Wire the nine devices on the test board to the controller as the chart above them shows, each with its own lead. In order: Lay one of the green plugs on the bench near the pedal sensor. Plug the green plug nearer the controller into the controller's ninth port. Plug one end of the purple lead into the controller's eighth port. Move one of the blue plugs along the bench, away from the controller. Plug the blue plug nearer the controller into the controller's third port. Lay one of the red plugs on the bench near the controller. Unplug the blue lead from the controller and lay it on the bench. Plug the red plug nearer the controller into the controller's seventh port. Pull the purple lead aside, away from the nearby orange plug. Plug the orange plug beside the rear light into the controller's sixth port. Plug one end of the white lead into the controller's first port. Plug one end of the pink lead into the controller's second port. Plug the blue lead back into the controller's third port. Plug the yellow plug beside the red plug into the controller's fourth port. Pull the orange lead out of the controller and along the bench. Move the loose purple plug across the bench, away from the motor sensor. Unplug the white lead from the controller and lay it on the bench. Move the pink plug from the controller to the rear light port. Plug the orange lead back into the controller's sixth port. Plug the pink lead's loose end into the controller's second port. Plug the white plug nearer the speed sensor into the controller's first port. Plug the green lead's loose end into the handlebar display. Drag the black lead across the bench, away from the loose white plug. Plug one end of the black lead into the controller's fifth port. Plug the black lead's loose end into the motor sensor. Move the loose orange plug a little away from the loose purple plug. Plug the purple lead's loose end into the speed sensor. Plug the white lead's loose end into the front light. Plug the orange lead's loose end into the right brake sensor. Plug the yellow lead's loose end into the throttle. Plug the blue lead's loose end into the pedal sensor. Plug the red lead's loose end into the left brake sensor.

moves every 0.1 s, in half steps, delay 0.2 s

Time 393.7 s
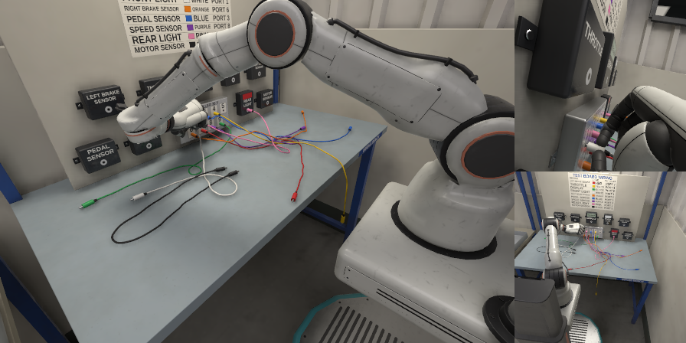C531 R439583467495574567557447563000t524550654i526578657m509562592r486558582l469558574e513507370

R499496502l500501499
R498498503m500500499
R496498505502502501500
R494498505
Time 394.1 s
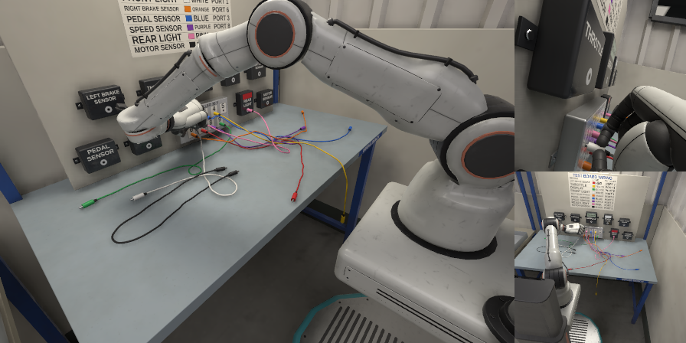C531 R439583467495574567557447563000t524552654i526577657m509564590r486561580l469559573e513507370

R492498507
R491498508502502501500
R488498509
R487498510
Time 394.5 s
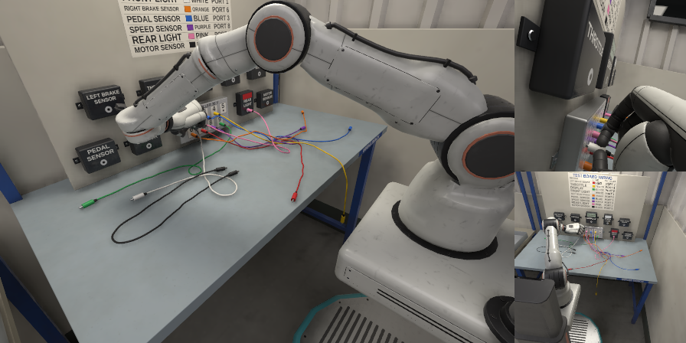C531 R438583467495574568559447561000t523552654i526577657m509564589r486561580l469560573e513509370

R486496512500500500500
R486498512
R490500510500502500500
R491500508
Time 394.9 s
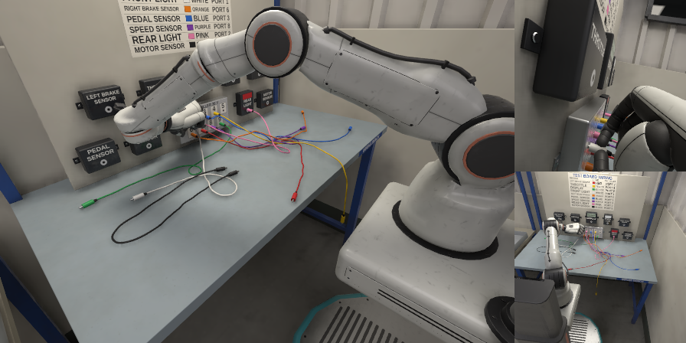C531 R437582468496573568560447560000t521552654i526578657m509564589r486561580l469560573e512511370

R494500508
R498500506500496497500
R499498504
hold
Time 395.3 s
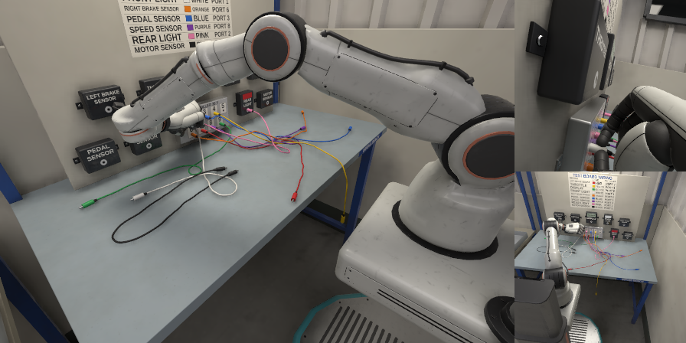C531 R437582468496573568561448559000t521552654i526578657m509564589r486561580l469560573e511512371

R499500504500498500500
hold
hold
hold
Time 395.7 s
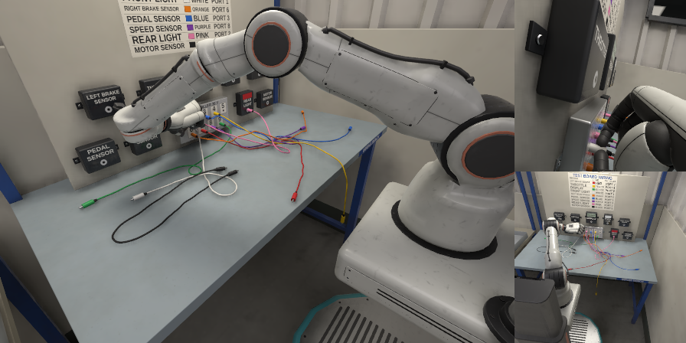C531 R437582468495573568559447561000t522552654i526578657m509564589r486561580l469560573e512510370

R500498503t504516493i503484491r500501499l501500499
R502498501498498499500t504513494i503486492
R502498501t503512495i501487493
R503500500498498499500t503510496i498488493
Rt504509496i500489494
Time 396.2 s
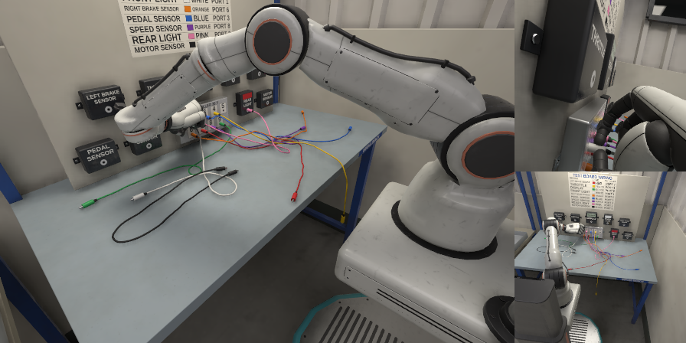C531 R438582468495573568559447561000t523552654i531578658m509564589r486561580l469560572e512509370

Ri500490494
Rt503508496i501491495
hold
Rt502506498i501494497
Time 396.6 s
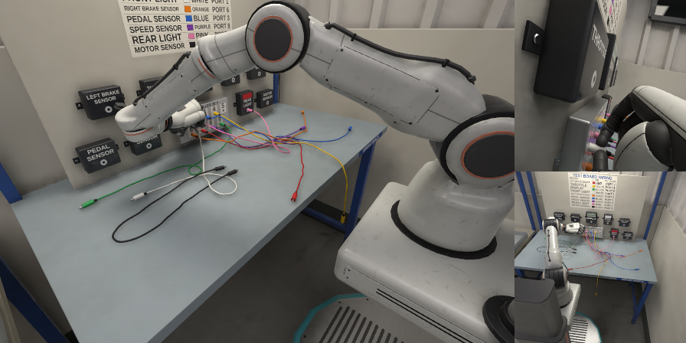C531 R437582468495574567558447562000t522552654i526578657m509564589r486562579l469560572e513508370

Rt500502499i500498499
Rt500499500i500501500
Rt500499500i500501500
Rt500498500i500502500
Rt500498500i500502500
Rt500494500i499507499m500499502r500499502l500499502
Rt501494500i499510499m500499508r500500505
Rt501496500i499506500m500499508r500499506l501497507
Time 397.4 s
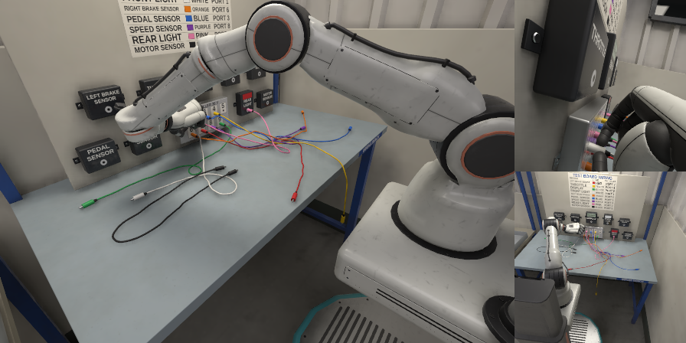C531 R438583468495574567558447562002t523549654i526580657m509564589r486562579l469560572e513508370

Rt501501500m500500509r500495507l501498504
R502494497i500499500m500500508r500496506l501498507
R504480488m500499505r500499506l501499506
R506462472500498500500m499500503r500501505
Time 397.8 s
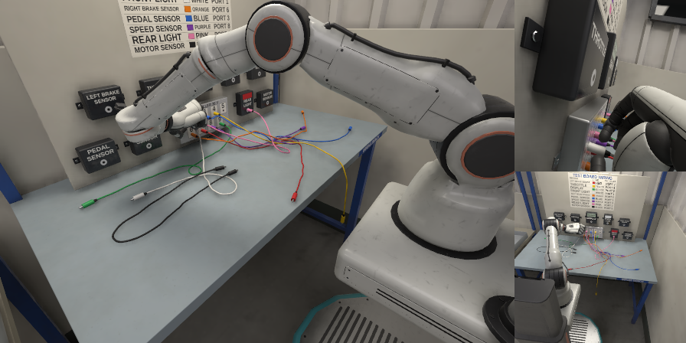C531 R438583468495574567558447562010t524544654i525589657m509562599r486559586l469557578e513508370

R501450448496490499500m499500502r500500503
R494452428492480501500t500497500i499503500l500500501
R482466410485472504500t500495500i499505500m500500501
R471486404480466503500
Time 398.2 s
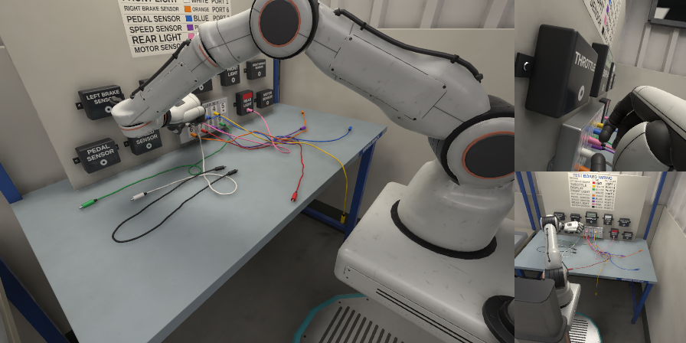C531 R438576462493574566556448564008t524546654i525588657m509562604r486557593l470556584e516501367

R465500402479462502500
R461508404478460503500
R459512405479462505500
R459514405479462505500
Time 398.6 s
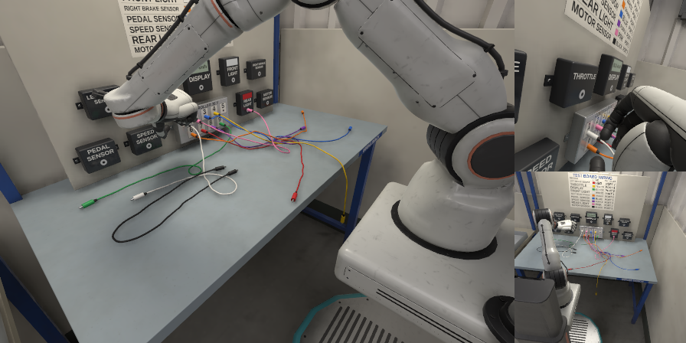C531 R430573440476581553538458582015t524541654i524593657m509562605r486557594l470556584e525485357

R457518403478460503500
R456518405478460503500
R455522407479462505500
R452524407479462505500
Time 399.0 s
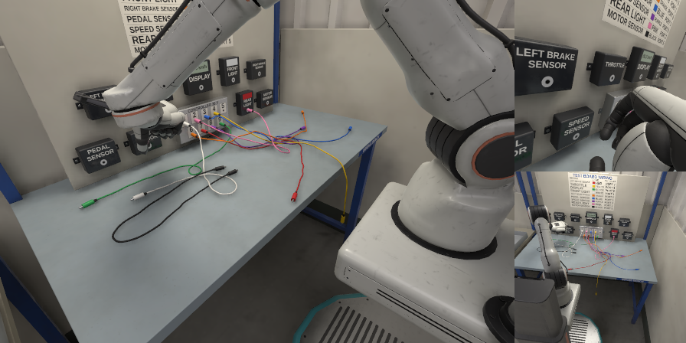C531 R420577418461587532513471595015t524541654i524593657m509562605r486557594l470556584e531477352

R449526408478460503500
R450530413478460503500
R448538419479458505500
R445544427479460505500
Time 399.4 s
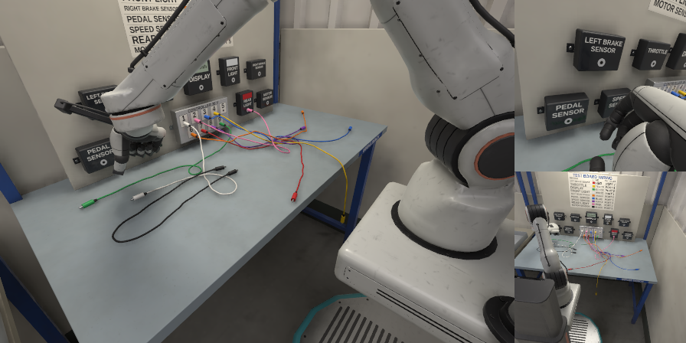C531 R407584393453588503483487598015t524541654i524593657m509562605r486557594l470556584e532476349

R447552454482470504500
R451556481489480504500
R466548502495490504500
R479534512
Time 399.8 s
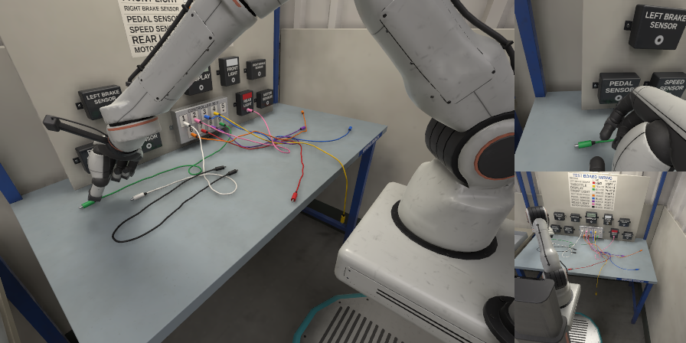C531 R396593379454587482460498592015t524541654i524593657m509562605r486557594l470556584e527481351

R490514510
hold
R500496503
R500498503500500500500
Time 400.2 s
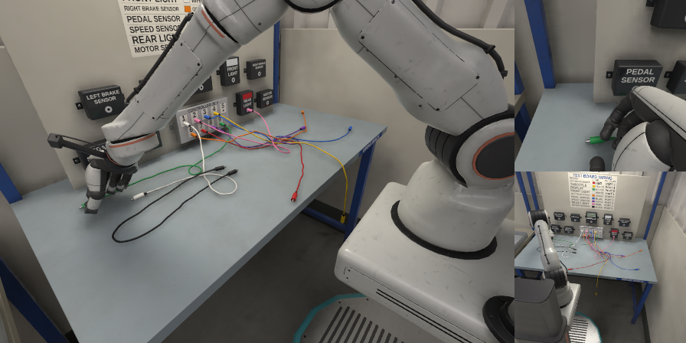C531 R390601379454586478456500590015t524541654i524593657m509562605r486557594l470556584e521488353

hold
hold
R493502512
R483506523
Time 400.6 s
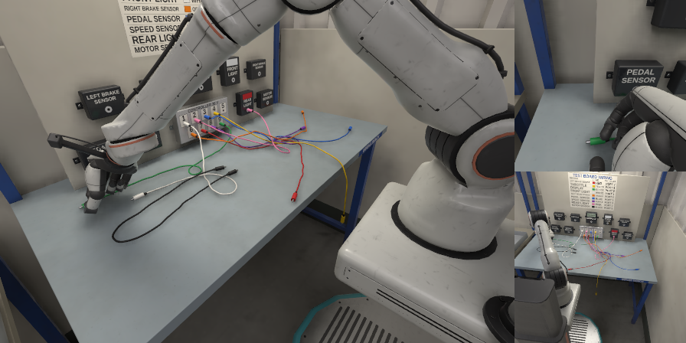C531 R390601380454586478456500590015t524541654i524593657m509562605r486557594l470556584e521488353

R481508526500498500500
R482508524
R488510516
R496516509
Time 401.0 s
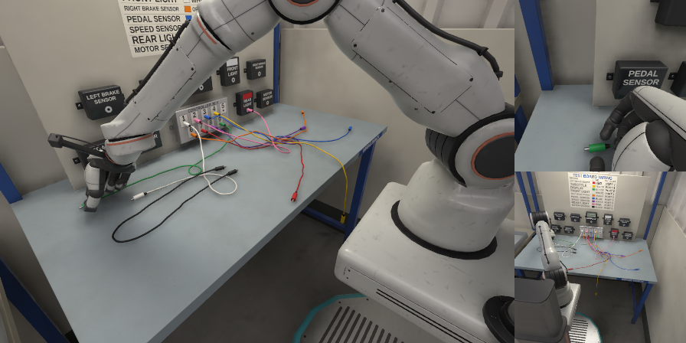C531 R387603383454586477455500589015t524541654i524593657m509562605r486557594l470556584e519491355

R499512504
R500510503
R500506503
hold
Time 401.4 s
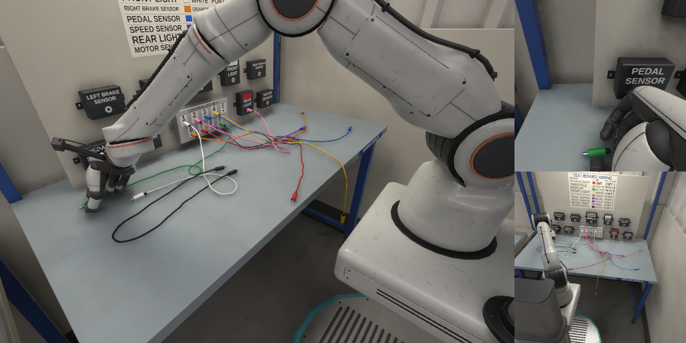C531 R385606386454586477455500589015t524541654i524593657m509562605r486557594l470556584e517495356

R502502501
Rt500505501i500498501
Rt500508501i500496501
Rt500506500i500495500
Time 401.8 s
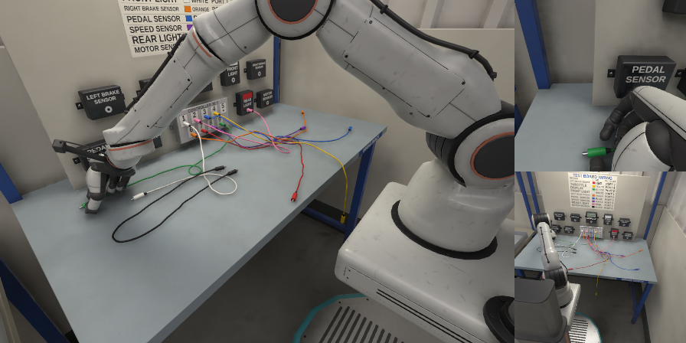C531 R385607386454586477455500589015t524541654i524592656m509562605r486557594l470556584e516495357

Ri501495500
Ri501495500
R503502500i500495500
Rt499502500i500495500
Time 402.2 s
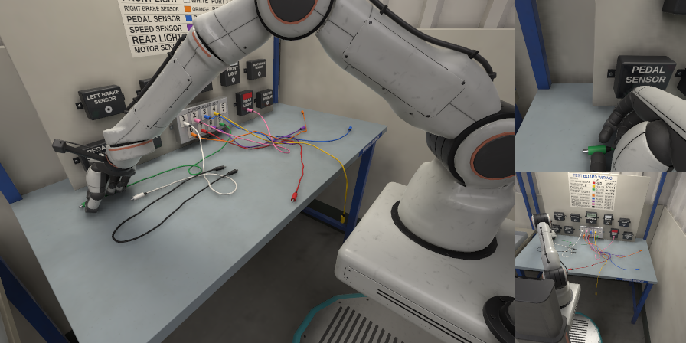C531 R384607386454586477455500589005t525548654i525587656m509561605r486557594l470556584e516495357

Ri500495500
Rt499503500i500495500
Rt499503500i500495500
Rt499499500i500499500
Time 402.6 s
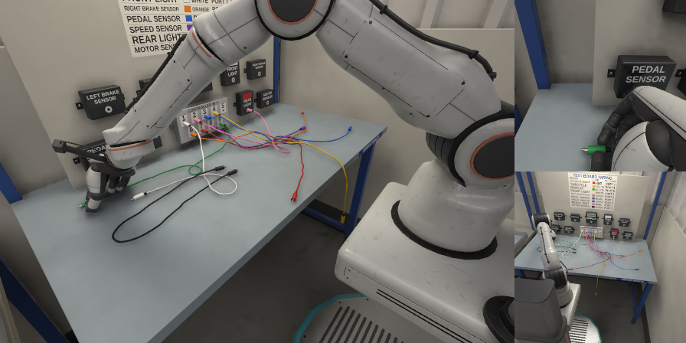C531 R384607386454586477455500589001t525549654i526582657m509561605r486557594l470556584e516495357

Rt500506497i501494496m500500498r500500498l500500498
Rt501513493i502487492m500500495r500500496l501500496
Rt502518491i504483490r500500496l501501496
Ri503485492m500500495r500500496l501501496
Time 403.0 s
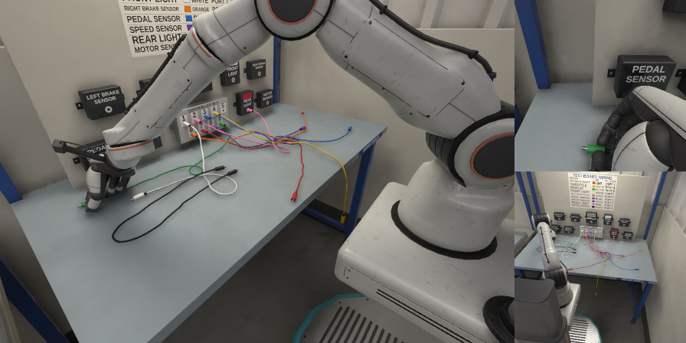C531 R384607386454586477455500589000t525551653i526579655m509561604r486557592l470556583e516495357

Rt501519492i503484492m500500496r500500496l501501497
Rm500500496r500500496l501501497
Rt501519491m500500496r499501496l500501497
Ri500483490m500500496r499501496l500501497
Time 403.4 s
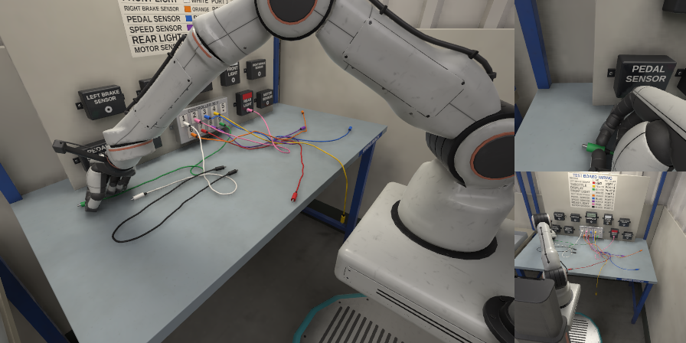C531 R385607386454586477455500589000t526552654i529578656m509562597r486557587l470557578e516495357

R503498500m500500496r500501496l500501497
R509480494m500501496r500501497l500501497
R518456489
R530422483t503518490m500502498r499502498l500501499
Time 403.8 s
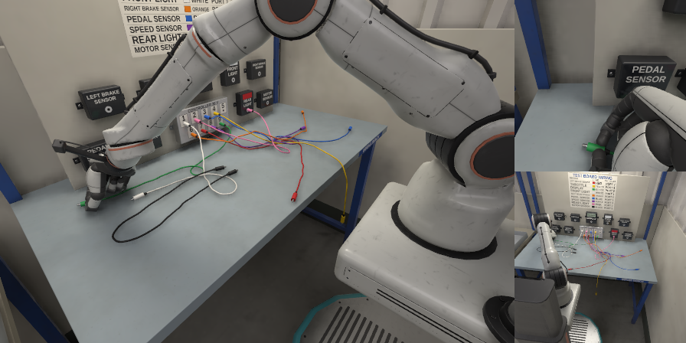C531 R385607386454586477455500589000t525552654i526578656m509562592r486558582l470558574e516495357

R543404482498504499500
R554398490496510499500
R565406506496516499500r500502499
R574418528494522498500
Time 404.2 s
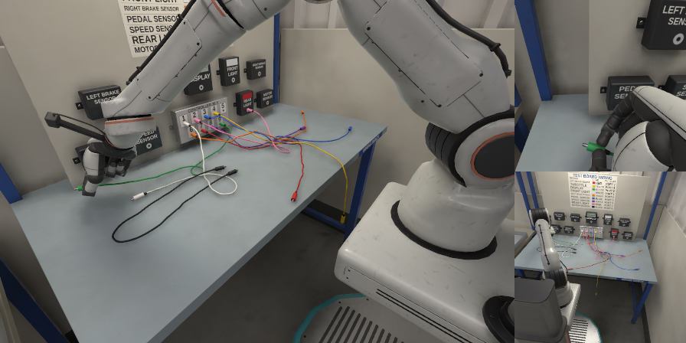C531 R391590383453585478458500591000t525552654i526578656m509564589r486560580l469560572e524484354

R577432544492528497500
R579444558492530497500
R582450568494532498500
R581458575494532498500
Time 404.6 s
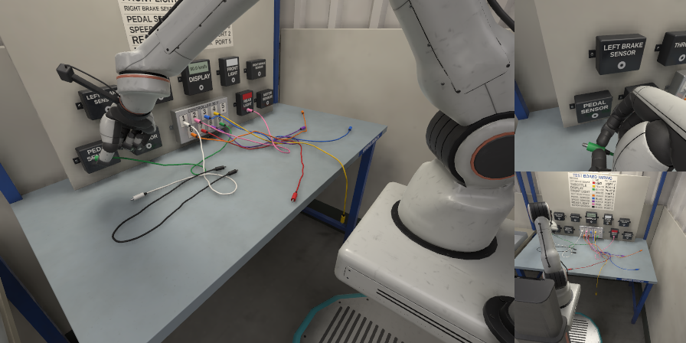C531 R407573390449584483475504597000t525552654i526578656m509564589r486561579l469560572e539471352

R577464577492532497500
R576468579492530497500
R576470582494530498500
R577472584494532498500
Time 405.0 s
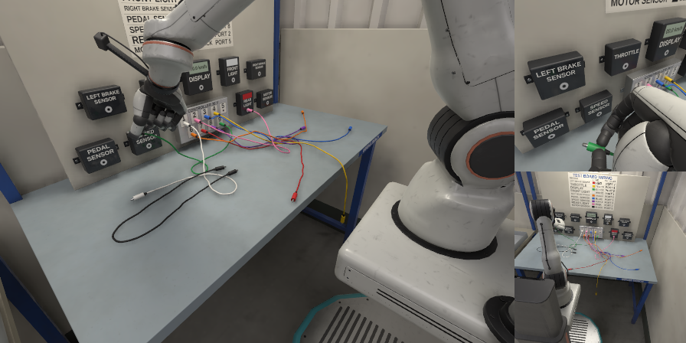C531 R423564407446584491499510600000t525552654i526578656m509564589r486561579l469560572e551465353

R575474583494532498500
R574474585494532498500
R571474585494532498500
R571478590494532498500
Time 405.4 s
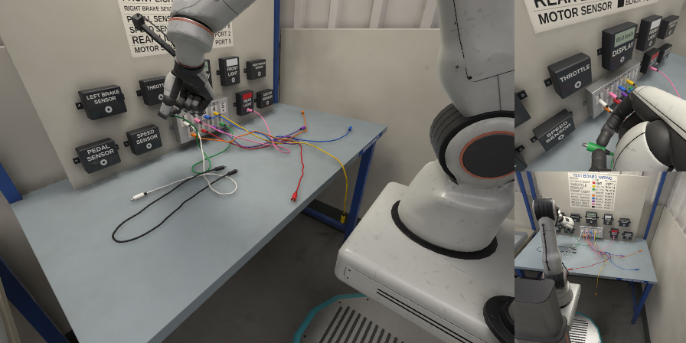C531 R441558428445584501524515596000t525552654i526578656m509564589r486561579l469560572e560461356

R567480592494532498500
R562482591494532498500
R559482598494534498500
R547490602496530499500
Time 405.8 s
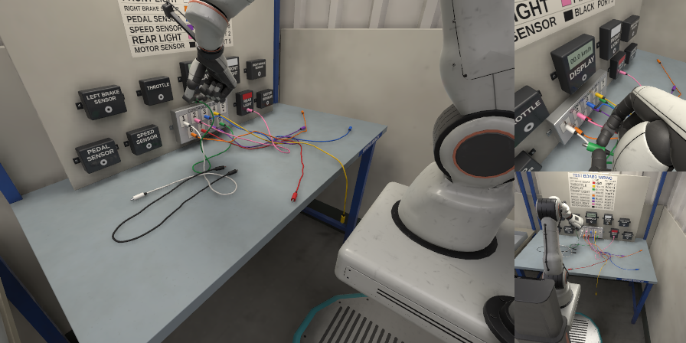C531 R456554448447584509546520586000t525552654i526578656m509564589r486561579l469560572e561461360

R531496605496528499500
R506506596498518499500
R485512584500510500500
R480512560
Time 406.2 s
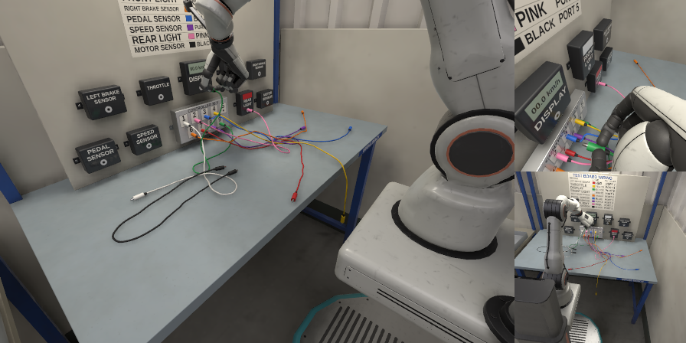C531 R462553468449585515561523576000t525552654i526578656m509564589r486561579l469560572e558465367

R483508537
R491502516
hold
Rt502517491i503485492
